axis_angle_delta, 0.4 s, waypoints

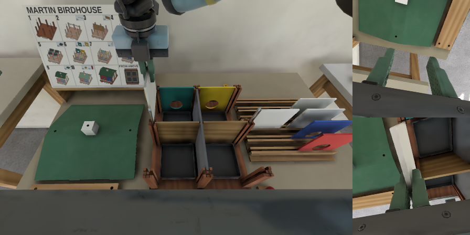R 496 73 1047, 0 0 -100, 1 -100 0, 5. L 423 410 1103, -1 1 -100, -100 -2 1, 50. Base. Head 0 56. Camera 178 0 1316, 57 0 -82, 0 -100 0

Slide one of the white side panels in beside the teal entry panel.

right position: -0.1 0.0 -8.2; rotation: 0.01 -1.00 0.00 0.3; gripper: 0.0
left position: 0.0 0.0 0.0
base: 0.0 0.0 0.0
